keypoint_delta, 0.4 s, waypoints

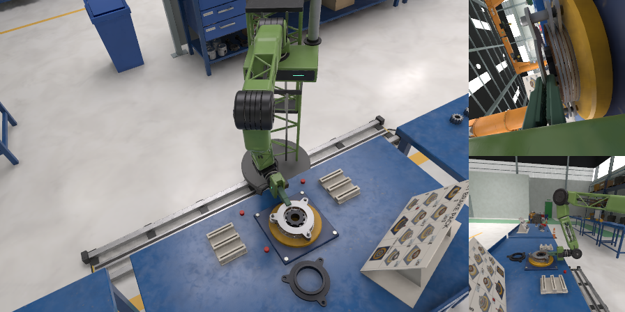R 104 1137 734, 36 8 -93, -3 100 7, 4. Base. Camera 1212, -8 74 67, 99 10 0

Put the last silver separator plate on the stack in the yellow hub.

R500502500500502500501493499 B500500500
